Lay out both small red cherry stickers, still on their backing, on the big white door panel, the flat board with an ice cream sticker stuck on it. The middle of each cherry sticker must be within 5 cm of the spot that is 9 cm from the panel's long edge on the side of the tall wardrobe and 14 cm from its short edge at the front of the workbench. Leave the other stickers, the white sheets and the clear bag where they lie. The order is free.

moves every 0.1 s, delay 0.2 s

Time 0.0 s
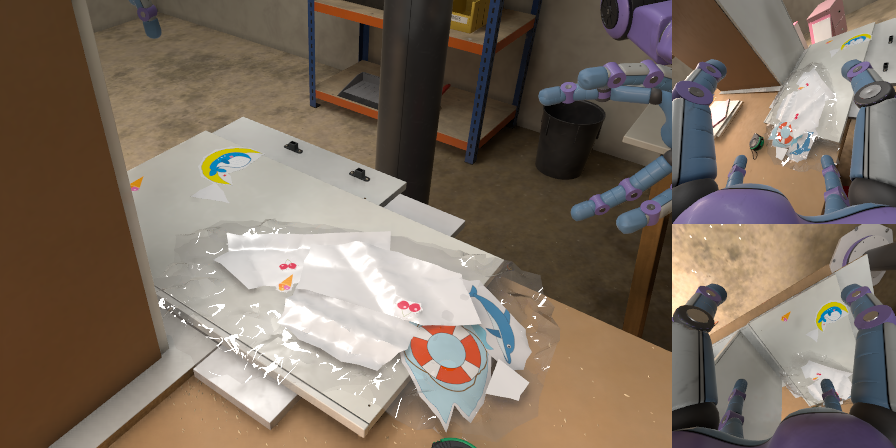C538 R412578474500600500593500463195t500390679i609500679m500609679r391500679 L577593406405529490484482597195t500610679i610500679m500390679r390500679

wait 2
R502501499500499499500
R505501499499498498500
R508502498499496497500
R510503497498495496500
R513504495498494495500
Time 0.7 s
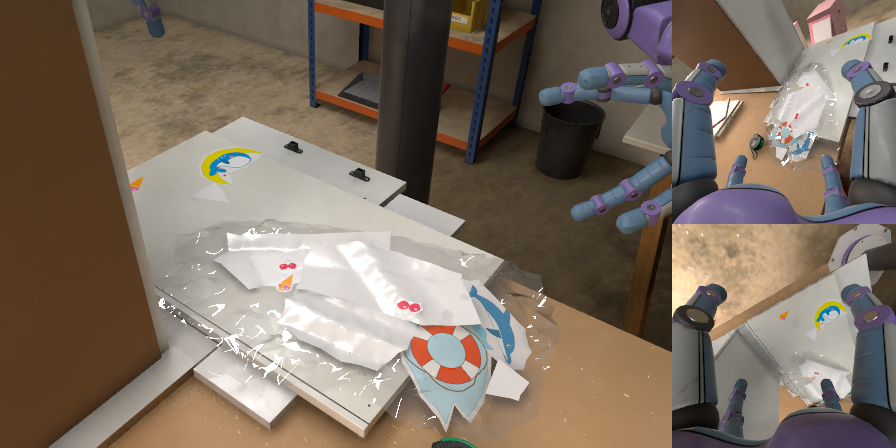C538 R414578474502600499594498465195t500390679i609500679m500609679r391500679 L577593406405529490484482597195t500610679i610500679m500390679r390500679

R517505495497493493500
R520505494496491492500
R523504493495490491500
R526504492494490490500
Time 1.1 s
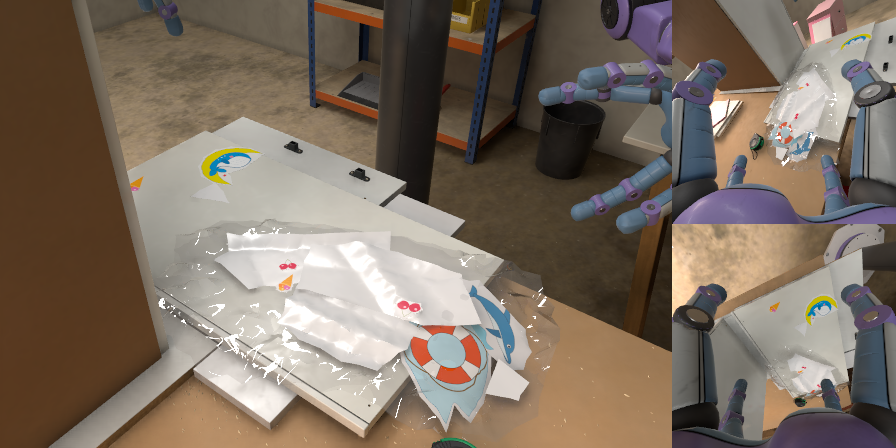C538 R420580472510599497596489475195t500390679i609500679m500609679r391500679 L577593406405529490484482597195t500610679i610500679m500390679r390500679

R528503491493490489500
R530503490492489488500
R532501488490489488500
R533499487489490487500
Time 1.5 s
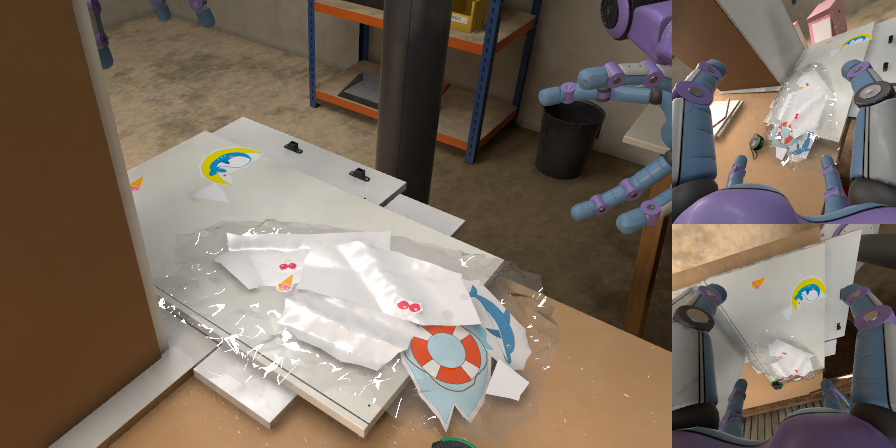C538 R432581468526596490596474492195t500390679i609500679m500609679r391500679 L577593406405529490484482597195t500610679i610500679m500390679r390500679

R533497487488491487500
R533496485487492487500
R532494484486493487500
R530492483485495487500
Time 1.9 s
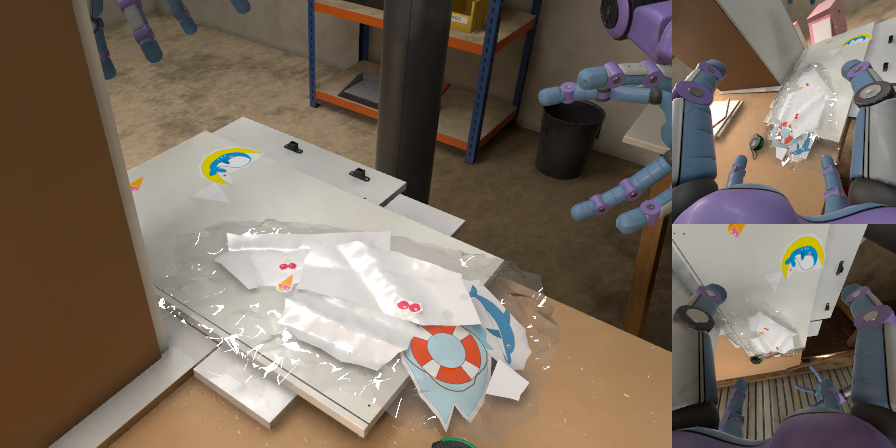C538 R446580463544588481590457511195t500390679i609500679m500609679r391500679 L577593406405529490484482597195t500610679i610500679m500390679r390500679

R528490481484496487500
R525489480484498488500
R521488479484500490500
R517488478484502491500
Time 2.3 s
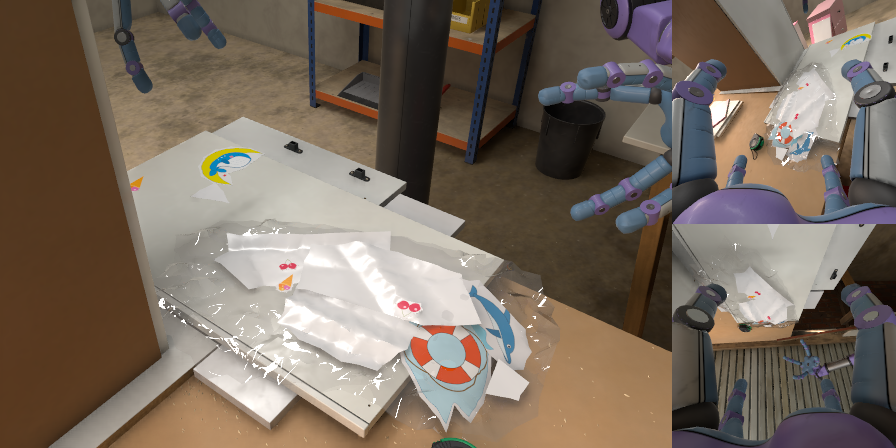C538 R459576455560573467580447529195t500390679i609500679m500609679r391500679 L577593406405529490484482597195t500610679i610500679m500390679r390500679

R512490477484504492500
R507491477485506493500
R502493478486508495500
R498495479487510497500
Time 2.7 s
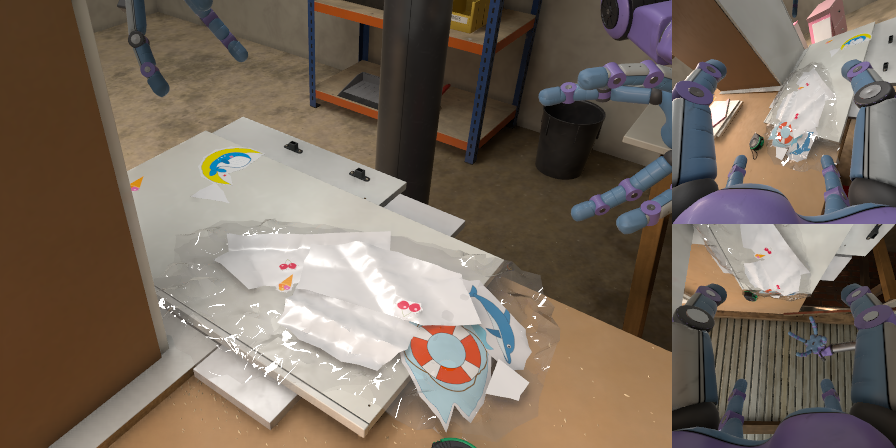C538 R466571445567556451574445538195t500390679i609500679m500609679r391500679 L577593406405529490484482597195t500610679i610500679m500390679r390500679

R494498480489511499500
R489502482490511500500
R486506483492512502500
R484509486495512503500
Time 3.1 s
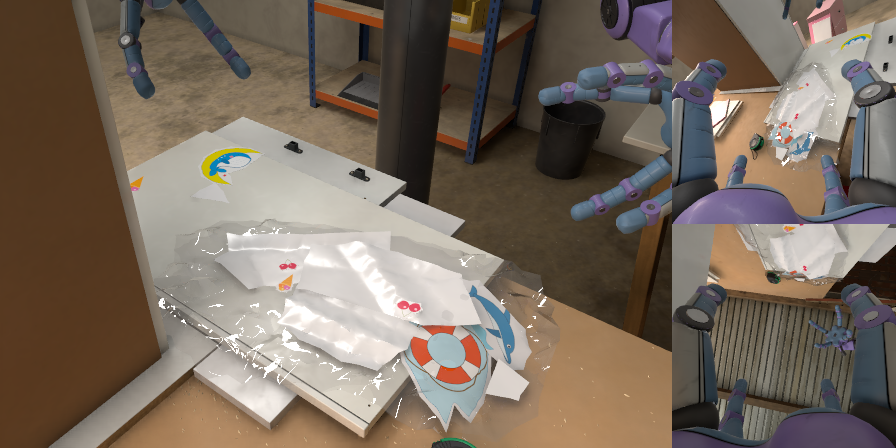C538 R464569436560544433578450537195t500390679i609500679m500609679r391500679 L577593406405529490484482597195t500610679i610500679m500390679r390500679

R483512489497512504500
R481514492498512505500
R480516495500511506500
R481519498502511507500
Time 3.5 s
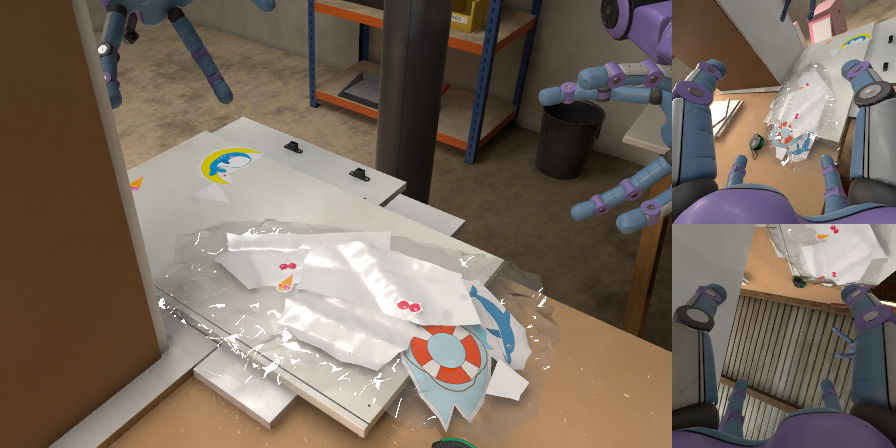C538 R456573430545541421586456526195t500390679i609500679m500609679r391500679 L577593406405529490484482597195t500610679i610500679m500390679r390500679

R481520501503510508500
R482520505504509508500
R483520506505507507500
R485520507506506507500
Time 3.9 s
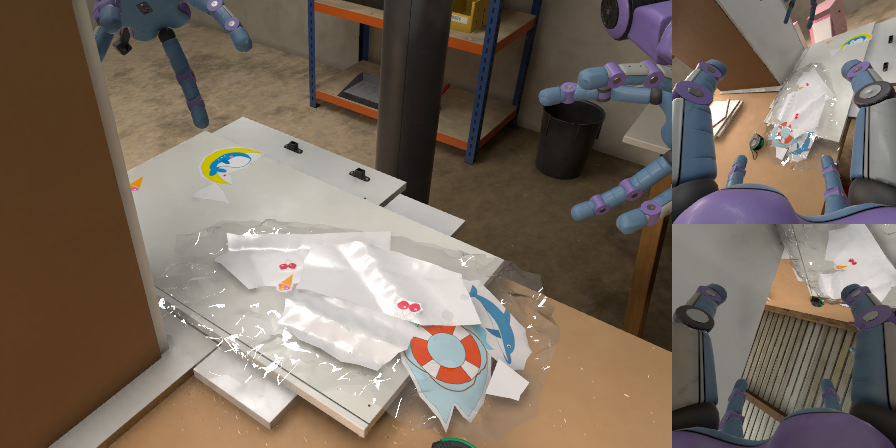C538 R448581429529547416593465512195t500390679i609500679m500609679r391500679 L577593406405529490484482597195t500610679i610500679m500390679r390500679

R486519508506506507500
R488517509505505506500
R490516509505504505500
R491514508505503505500
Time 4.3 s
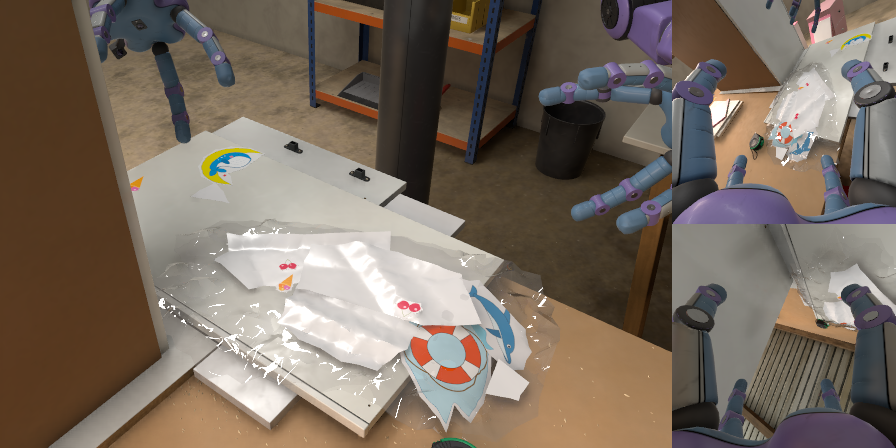C538 R441590433516556418596474501195t500390679i609500679m500609679r391500679 L577593406405529490484482597195t500610679i610500679m500390679r390500679

R493511507505503504500
R494509506504502503500
R496507505503501502500
R498504503502501501500
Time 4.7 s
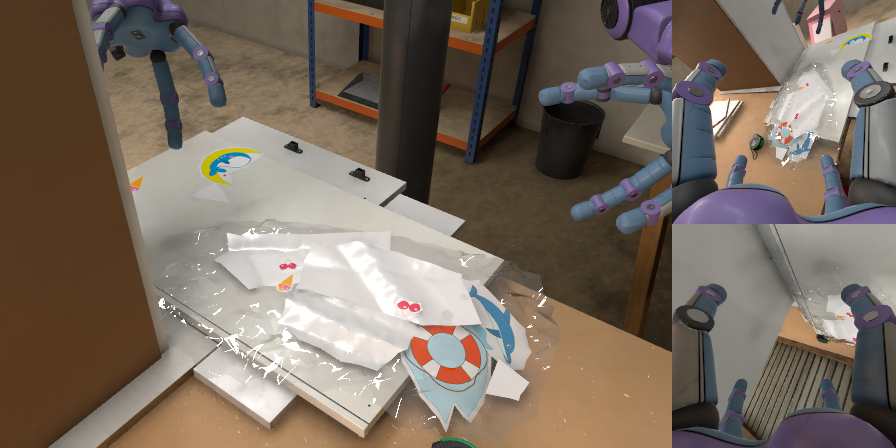C538 R437596436509562422598480495195t500390679i609500679m500609679r391500679 L577593406405529490484482597195t500610679i610500679m500390679r390500679

R499501501
R500500500
hold
hold
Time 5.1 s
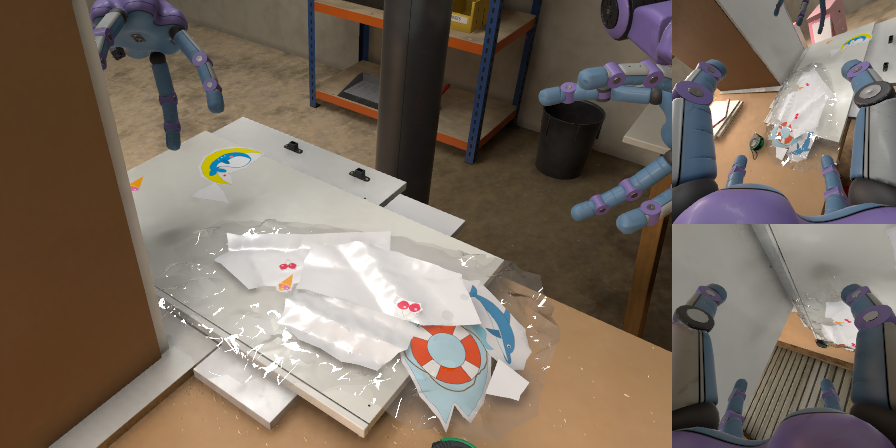C538 R436597437507564423598481494195t500390679i609500679m500609679r391500679 L577593406405529490484482597195t500610679i610500679m500390679r390500679

R500501500t500501500i499500500m500499500r501500500
R501507503500502496500t500512500i488500500m500488500r512500500
R503514507500505491500
R503518509499506489500t500510500i489500500m500489500r511500500
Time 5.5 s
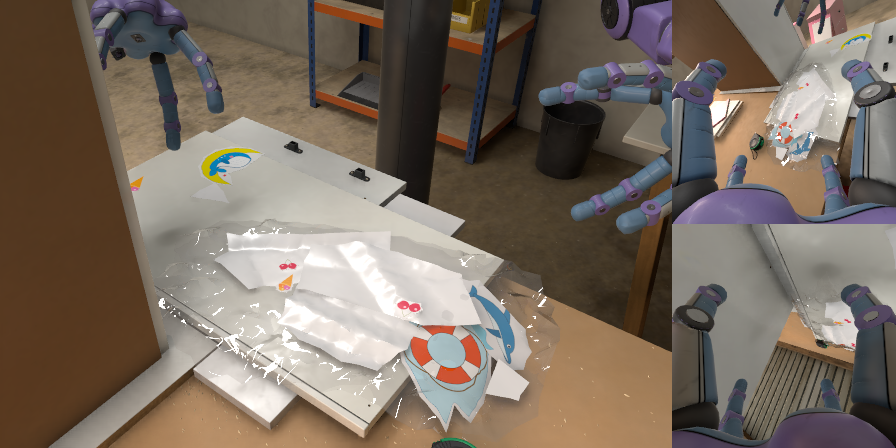C538 R436598437507564423598481494195t500391679i608500679m500608679r392500679 L577593406405529490484482597195t500610679i610500679m500390679r390500679

R504518509499506488500t500506499i490500499m500490499r510500499
R504517508500506488500t500505500i489500500m500489500r511500500
R505517508500506489500t500505500i489500500m500489500r511500500
R506517509500506489500t500507500i488500500m500488500r512500500
